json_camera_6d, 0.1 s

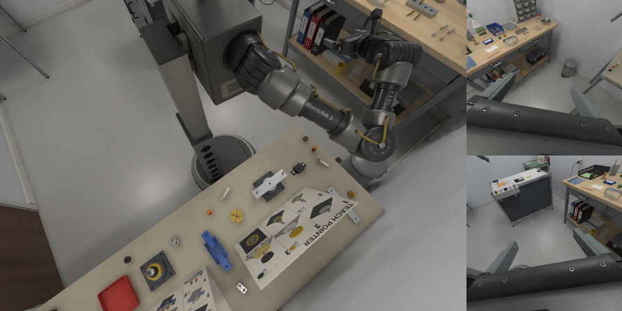R 403 -438 794, -18 -61 77, 96 -27 0, 110. L 31 -942 930, 86 31 41, -27 95 -17, 110. Base. Camera 1837, -4 -39 -92
{"right": {"position": [0.403, -0.438, 0.794], "rotation": [-0.208, -0.739, -0.640, 0.962, -0.275, 0.004], "gripper": 0.110}, "left": {"position": [0.031, -0.942, 0.930], "rotation": [0.441, -0.040, -0.897, -0.266, 0.948, -0.173], "gripper": 0.110}, "base": [0.000, 0.000, 0.000]}

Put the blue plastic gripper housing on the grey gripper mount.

{"right": {"position": [0.402, -0.438, 0.793], "rotation": [-0.210, -0.738, -0.641, 0.962, -0.275, 0.002], "gripper": 0.110}, "left": {"position": [0.029, -0.942, 0.929], "rotation": [0.439, -0.040, -0.898, -0.265, 0.949, -0.172], "gripper": 0.110}, "base": [0.000, 0.000, -0.018]}
